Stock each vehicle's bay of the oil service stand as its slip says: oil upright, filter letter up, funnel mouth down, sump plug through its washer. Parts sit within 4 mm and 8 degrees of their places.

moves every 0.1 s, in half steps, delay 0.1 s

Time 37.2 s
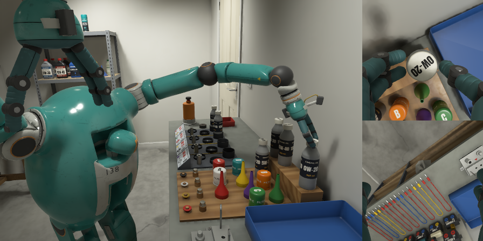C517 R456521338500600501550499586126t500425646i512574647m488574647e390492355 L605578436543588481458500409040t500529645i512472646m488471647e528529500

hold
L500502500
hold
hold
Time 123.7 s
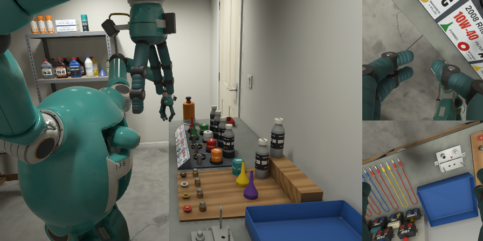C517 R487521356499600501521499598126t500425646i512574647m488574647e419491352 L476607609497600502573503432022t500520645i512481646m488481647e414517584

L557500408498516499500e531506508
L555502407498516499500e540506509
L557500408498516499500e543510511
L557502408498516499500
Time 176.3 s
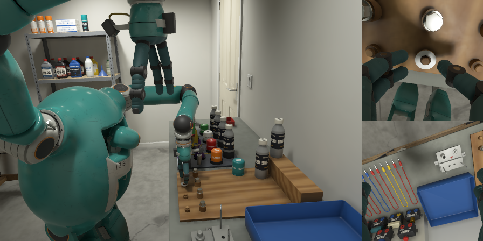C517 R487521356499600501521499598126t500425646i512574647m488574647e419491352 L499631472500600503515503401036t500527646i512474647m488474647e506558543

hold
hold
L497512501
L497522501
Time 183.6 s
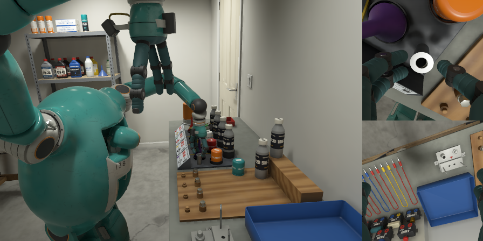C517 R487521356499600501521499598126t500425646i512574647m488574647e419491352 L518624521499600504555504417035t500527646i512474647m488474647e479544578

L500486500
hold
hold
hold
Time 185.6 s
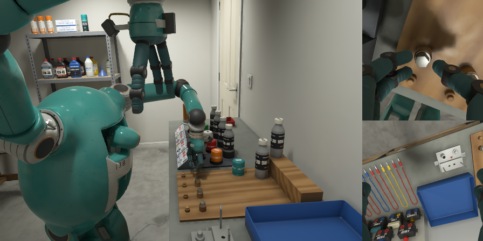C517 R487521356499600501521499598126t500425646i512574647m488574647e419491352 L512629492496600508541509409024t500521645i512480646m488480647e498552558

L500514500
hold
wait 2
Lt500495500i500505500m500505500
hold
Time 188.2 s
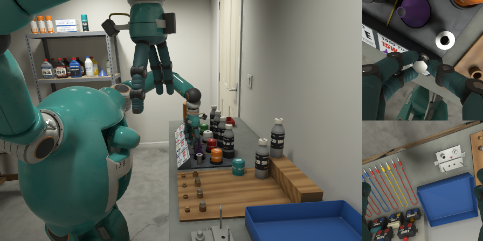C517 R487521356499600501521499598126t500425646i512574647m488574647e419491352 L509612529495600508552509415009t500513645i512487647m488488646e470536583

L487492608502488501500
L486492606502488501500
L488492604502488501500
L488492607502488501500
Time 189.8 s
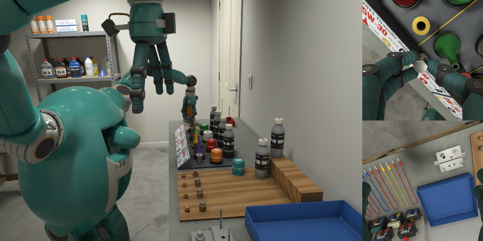C517 R487521356500600501521499598126t500425646i512574647m488574647e419491352 L509609619493600506578509437009t500513645i512487647m488488646e448528589

L513534520
L503516507
hold
L500500500
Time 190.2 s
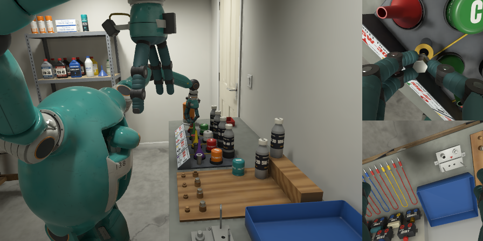C517 R487521356499600501521499598126t500425646i512574647m488574647e419491352 L513615625493600505578509438009t500513645i512487647m488488646e455533588

hold
hold
hold
L501506498501500503500
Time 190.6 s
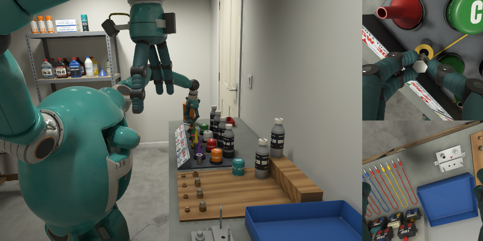C517 R487521356499600501521499598126t500425646i512574647m488574647e419491352 L513616625493600506578509438009t500513645i512487647m488488646e455533588

L501514498501500506500
L503520499
L503522499
L500522500
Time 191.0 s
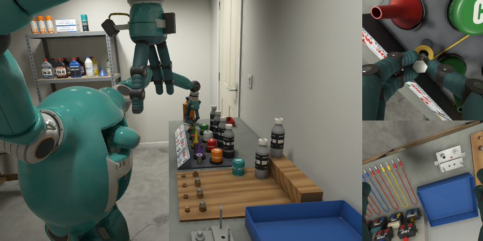C517 R487521356499600501521499598126t500425646i512574647m488574647e419491352 L513618625491599506578511438009t500513645i512487647m488488646e457535588

L497520501
L500518500
L500518500
L500514500
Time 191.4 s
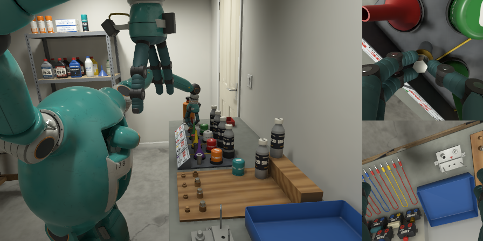C517 R487521356499600501521499598126t500425646i512574647m488574647e419491352 L513622625491599506578511438009t500513645i512487647m488488646e458536588

L500512500
L500512500
L500514500
L500514500
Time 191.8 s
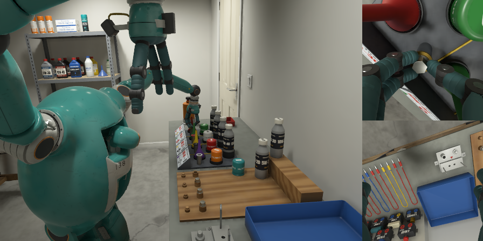C517 R487521356500600501521499598126t500425646i512574647m488574647e419491352 L513624625491599506578511438008t500513645i512487647m488487646e459537588

hold
L500506500t500494498i500508497m500508497
L500500500
L500498500
hold
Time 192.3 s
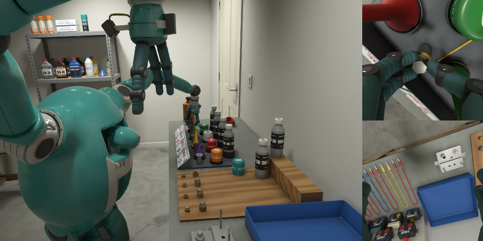C517 R487521356499600501521499598126t500425646i512574647m488574647e419491352 L513624625491599506578511438008t500512644i512487646m488487647e459537588

hold
hold
hold
Lt500495498i500506498m500505498
Lt500498499i500502499m500502499
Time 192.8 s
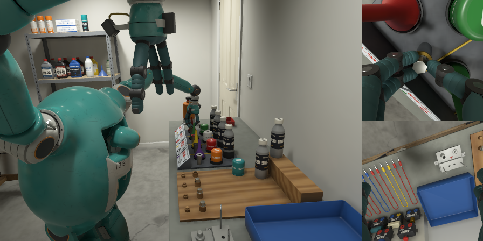C517 R487521356500600501521499598126t500425646i512574647m488574647e419491352 L513624625491599506578511438008t500513645i512487646m488487646e458537588

Lt500501500i500499500m500499500
Lt500502500i500498500m500498500
Lt500503500i500497500m500496500
Lt500504500i500496500m500496500
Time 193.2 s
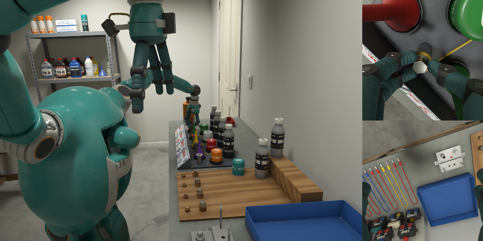C517 R487521356499600501521499598126t500425646i512574647m488574647e419491352 L513624625491599506578511438012t500515645i512485647m488485647e458537588

Lt500505500i500495500m500495500
hold
Lt500503500i500498500
hold
L499496502
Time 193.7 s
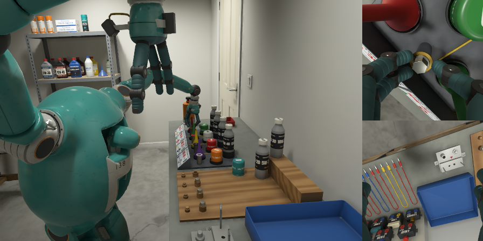C517 R487521356499600501521499598126t500425646i512574647m488574647e419491352 L513624625491599506578511438022t500520645i512480647m488480647e458537588

L497478501
L495458497
L478446486
L459446468500502500500
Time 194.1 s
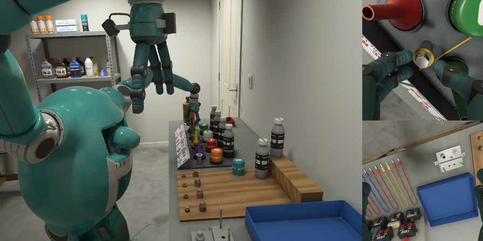C517 R487521356499600501521499598126t500425646i512574647m488574647e419491352 L512619625491599506578511438023t500521645i512480647m488480647e456535588

L447458442500508500500
L446476418500512500500e421460501
L458492399498514499500
L475502388497516501500
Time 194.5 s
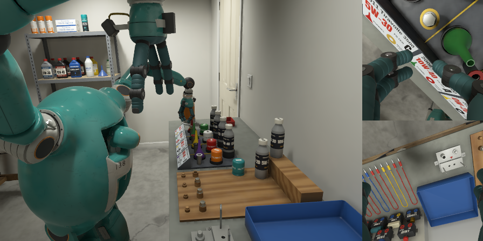C517 R487521356499600501521499598126t500425646i512574647m488574647e419491352 L502611613491599507575511435023t500521645i512480647m488480647e442525589

L486508389499516502500
L495512387497514501500
L503512385498514499500
L507512386498514499500
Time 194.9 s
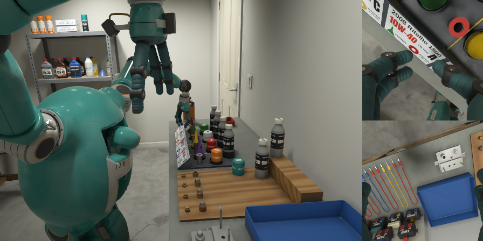C517 R487521356499600501521499598126t500425646i512574647m488574647e419491352 L498612589493599508567511426023t500521645i512480647m488480647e436522588

L511512388497514501500
L513512387497514501500
L515512386500516500500
L516510387500516500500
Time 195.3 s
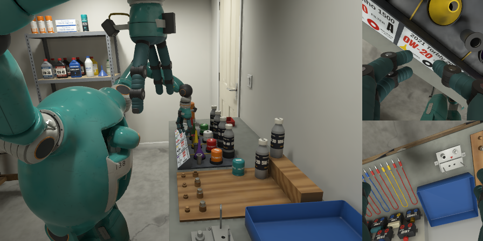C517 R487521356499600501521499598126t500425646i512574647m488574647e419491352 L500614565494599508559510420023t500521645i512480647m488480647e443524588

L518510388498514499500
L519512386498514499500
L519512386498516499500e593540474
L521510387498516499500e595536464
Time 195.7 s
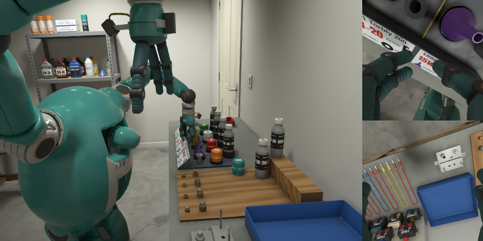C517 R487521356499600501521499598126t500425646i512574647m488574647e419491352 L504617541495599509549510414023t500521645i512480647m488480647e459532587

L521510387498514499500
L518512388499514502500
L517510385497514501500
L516512387498514499500
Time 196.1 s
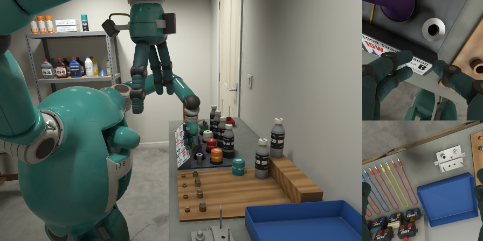C517 R487521356499600501521499598126t500425646i512574647m488574647e419492352 L508619517496600509539510409023t500521645i512480647m488480647e480541577

L515512388498514499500
L513512387498516499500e573528409
L511512388498516499500
L507516393500514500500
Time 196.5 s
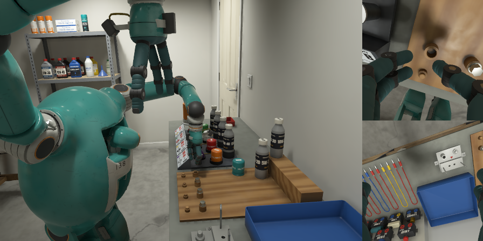C517 R487521356499600501521499598126t500425646i512574647m488574647e419491352 L512621493497600509529509405023t500521645i512480647m488480647e498549559

L504520412500508500500
L502520437
L501512469
hold
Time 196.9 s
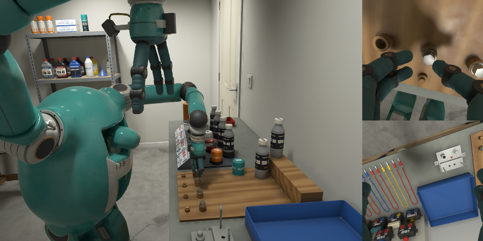C517 R487521356499600501521499598126t500425646i512574647m488574647e419491352 L513625474498600509523510403023t500521645i512480647m488480647e507554541

hold
hold
L500512500
L498524499
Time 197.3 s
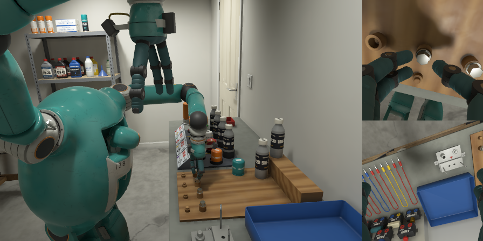C517 R487521356500600501521499598126t500425646i512574647m488574647e419491352 L513625473498600509523509403023t500521645i512480647m488480647e507555540

L497528501
L499524502
L500514500
hold
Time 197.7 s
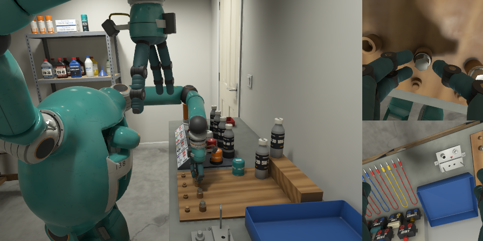C517 R487521356499600501521499598126t500425646i512574647m488574647e419491352 L513630473498600509523509403023t500521645i512480647m488480647e507558540

hold
L500500500
Lt500497501i500504500m500504500
Lt500496501i500505500m500505500
Lt500496500i500505500m500505500
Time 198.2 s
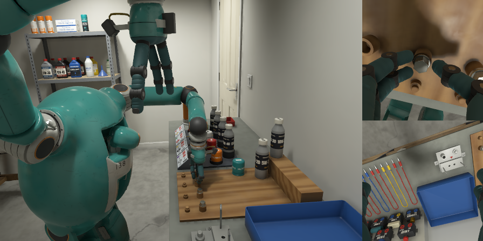C517 R487521356499600501521499598126t500425646i512574647m488574647e419491352 L513631473498600509523509403019t500519646i512483647m488483647e507558540

Lt500494500i500505500m500505500
Lt500494500i500505500m500505500
Lt500495500i500505500m500505500
Lt500498499i500501499m500501499
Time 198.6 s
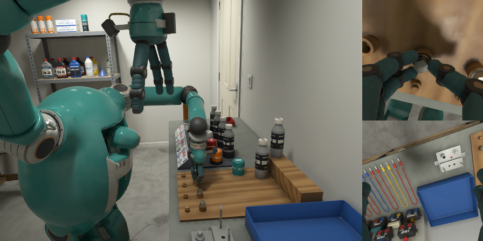C517 R487521356499600501521499598126t500425646i512574647m488574647e419491352 L513631473498600509523509403010t500514646i512487647m488487647e507558540

Lt500496498i500503498m500504498
Lt500492496i500505497m500506497
Lt500491496i500506498m500507497
L500496500
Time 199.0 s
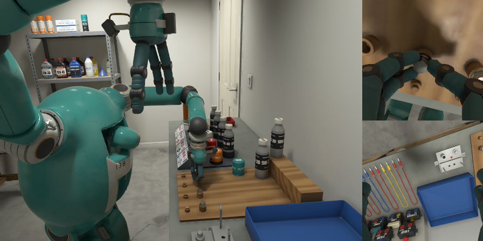C517 R487521356499600501521499598126t500425646i512574647m488574647e419491352 L513631473498600509523509403008t500513645i512488646m488487646e507558540

L500472500
L500446507
L501436539500498500500
L500442574500494500500
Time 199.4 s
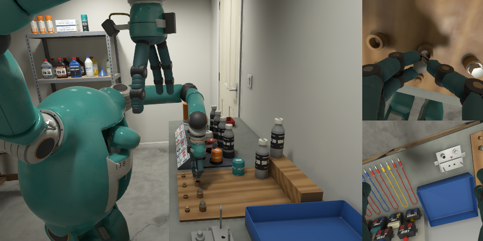C517 R487521356499600501521499598126t500425646i512574647m488574647e419491352 L513624474498600509523509403007t500513645i512489646m488487646e507555541

L498458599500488500500e454456589
L495474607500484500500e442462593
L493484610502482501500e433468592
L492488612502480501500e425470587
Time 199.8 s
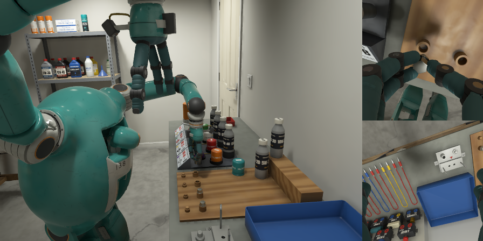C517 R487521356499600501521499598126t500425646i512574647m488574647e419492352 L512616495498600508532508406007t500513645i512489646m488487646e498546559

L490492611502480501500e420470579
L490490611500482500500e414466571
L489492612500482500500
L489492612502482501500
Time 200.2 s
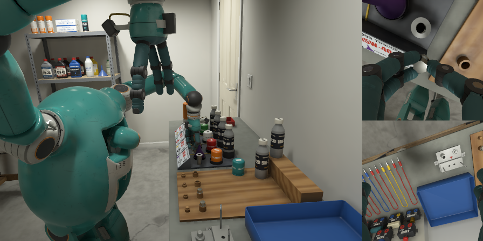C517 R487521356499600501521499598126t500425646i512574647m488574647e419492352 L510614519496600507545508411007t500513645i512489646m488487646e480539576

L490490611502482501500
L493490610502482501500
L492492612502480501500
L492492612501480498500
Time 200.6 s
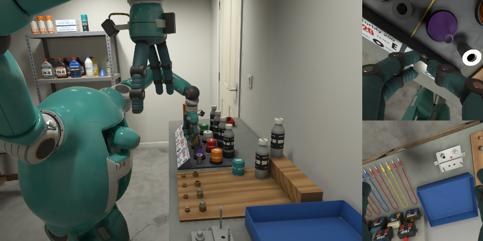C517 R487521356500600501521499598126t500425646i512574647m488574647e419492352 L508612542495600507557509418007t500513645i512489646m488487646e461532586

L495492611501482498500
L498490613502482501500
L501492613502482501500
L508496610500482500500
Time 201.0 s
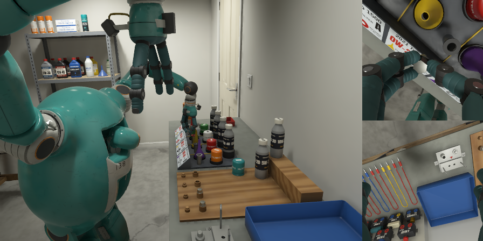C517 R487521356500600501521499598126t500425646i512574647m488574647e419492352 L507610566494600507568509427007t500513645i512489646m488487646e447526588

L520504606500482500500
L528512597502484501500
L532526568503490499500
L528534535
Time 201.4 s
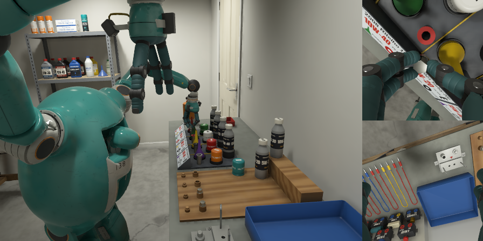C517 R487521356499600501521499598126t500425646i512574647m488574647e419492352 L511611588493600506576509436007t500513645i512489646m488487646e446526588

L516524513
L505508503
hold
hold
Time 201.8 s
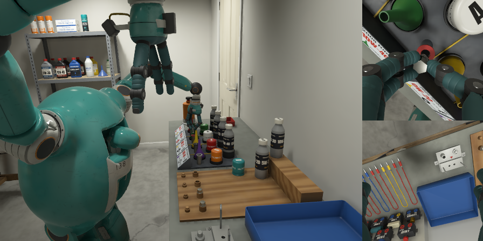C517 R487521356500600501521499598126t500425646i512574647m488574647e419492352 L514616591493600506577509437007t500513645i512489646m488487646e450528588

hold
hold
L502504497502500501500
L503506495503500502500
L503512495505500503500
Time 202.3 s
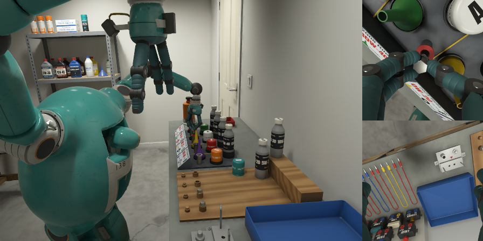C517 R487521356499600501521499598126t500425646i512574647m488574647e419492352 L515616590493599507577510437007t500513645i512489646m488487646e450529588

L502514497505500503500
L501518498
L500518500
L499518502t500493497m500508497
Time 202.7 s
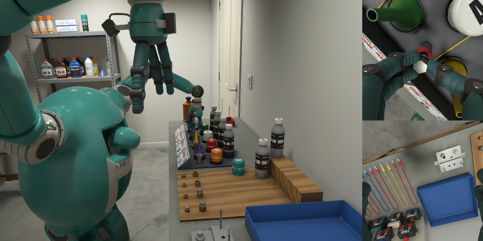C517 R487521356499600501521499598126t500425646i512574647m488574647e419492352 L515619590491599510577513437007t500513645i512489646m488487646e453530588

L500518500
L500518500
L500516500
L500512500
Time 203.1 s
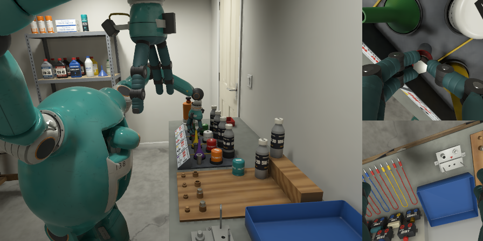C517 R487521356499600501521499598126t500425646i512574647m488574647e419492352 L515623590491599510577513437007t500512645i512489646m488487646e454531588

L500512500
L500514500
L500516500
hold
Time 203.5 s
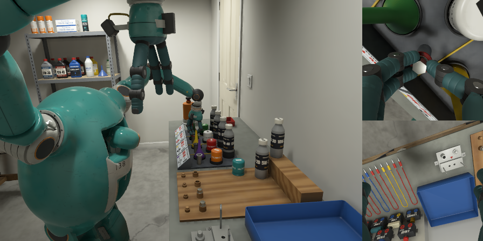C517 R487521356499600501521499598126t500425646i512574647m488574647e419492352 L515624590492599510577513437007t500512644i512488646m488487646e454532588

hold
L498506499t500495499
L497500501
L499498502
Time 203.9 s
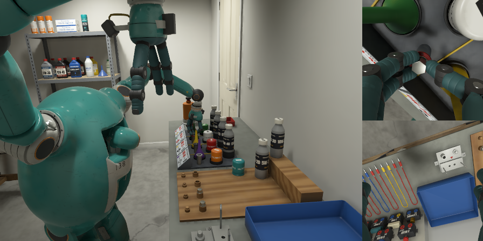C517 R487521356499600501521499598126t500425646i512574647m488574647e419492352 L515624590491599510577513437007t500511644i512488647m488486647e454532588

hold
hold
hold
Lt500496499i500505498m500507498
Lt500499499i500502499m500502499
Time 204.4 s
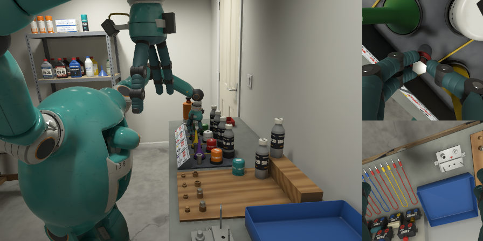C517 R487521356500600501521499598126t500425646i512574647m488574647e419492352 L515624590491599510577513437007t500512645i512488647m488487647e454532588

Lt500501500i500499500m500499500
Lt500502500i500498500m500498500
Lt500503500i500496500m500496500
Lt500504500i500495500m500495500
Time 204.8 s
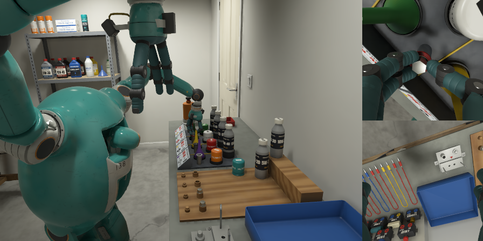C517 R487521356499600501521499598126t500425646i512574647m488574647e419492352 L515624590491599510577513437011t500514645i512486647m488485647e454532588

Lt500506501i500493500m500494500
Li500495500m500497500
Lt500504501
Lt500502500
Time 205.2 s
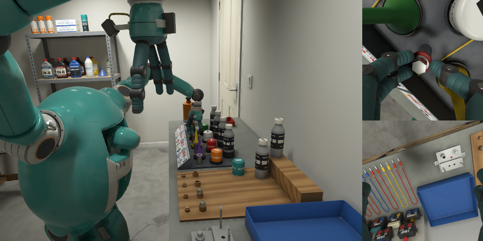C517 R487521356499600501521499598126t500425646i512574647m488574647e419492352 L515624590491599510577513437021t500519645i512480647m488480647e454532588

L501496498i500501500
L499472497i500501500
L500444493
L500424474
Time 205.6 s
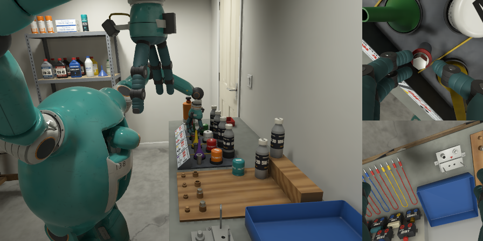C517 R487521356499600501521499598126t500425646i512574647m488574647e419492352 L515620590491599510577513437023t500521645i512480647m488480647e454531588

L501418451499504502500
L501434425499510502500
L501458403500516500500
L500482393498518499500
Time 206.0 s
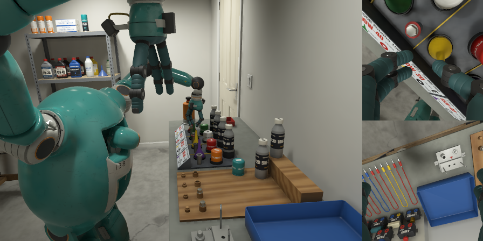C517 R487521356499600501521499598126t500425646i512574647m488574647e419492352 L515605577492599510573513433023t500521645i512480647m488480647e450527588

L500496390497520501500
L500506390497520501500
L499512387498520499500e551518488
L499512387498520499500
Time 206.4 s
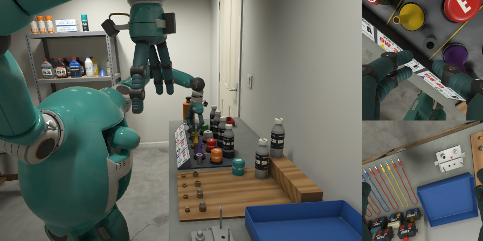C517 R487521356499600501521499598126t500425646i512574647m488574647e419492352 L515605554493599510563512423023t500521645i512480647m488480647e456530587

L500510386497522501500
L500514390497520501500
L500514390497520501500
L498512389497520501500
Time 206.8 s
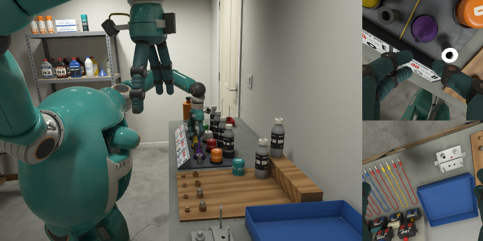C517 R487521356499600501521499598126t500425646i512574647m488574647e419492352 L515607530495599510550511414023t500521645i512480647m488480647e470535582

L500512390498520499500e578524446
L500512390498520499500e578522434
L498512389497520501500e577524426
L498514389497520501500
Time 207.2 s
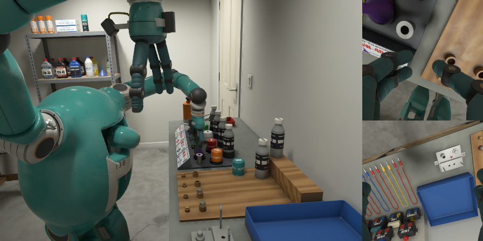C517 R487521356500600501521499598126t500425646i512574647m488574647e419491352 L514610506497599510536511407023t500521645i512480647m488480647e487540571

L500512390497520501500
L498510389498520499500
L498512389498520499500
L498516389497520501500
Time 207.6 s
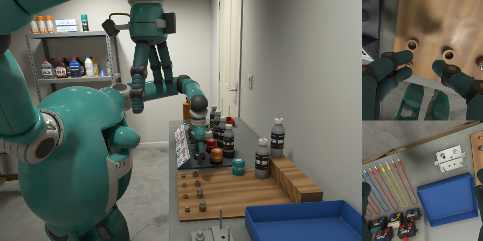C517 R487521356499600501521499598126t500425646i512574647m488574647e419491352 L514612483498599510522510403023t500521645i512480647m488480647e502546553

L498520392497520501500
L500530397498518499500e531520401
L499542406498514499500
L499548435
